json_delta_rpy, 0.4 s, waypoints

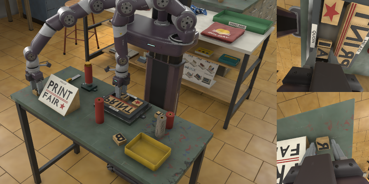R 517 -434 28, 0 1 -100, -5 -100 -1, 55. L 266 -28 48, 0 0 -100, 100 0 0, 41. Base. Camera 1273 764 937, -69 -46 -56, -59 81 5

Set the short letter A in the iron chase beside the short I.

{"right": {"position": {"x": 0.0, "y": 0.1, "z": 0.3}, "rotation": {"roll": 0.0, "pitch": 0.0, "yaw": 0.5}, "grip": 0.16}, "left": {"position": {"x": 0.5, "y": -0.2, "z": 0.3}, "rotation": {"roll": -0.3, "pitch": -0.3, "yaw": -0.1}, "grip": 0.54}, "base": {"forward": 0.2, "left": -0.1, "turn_left": 0.0}}
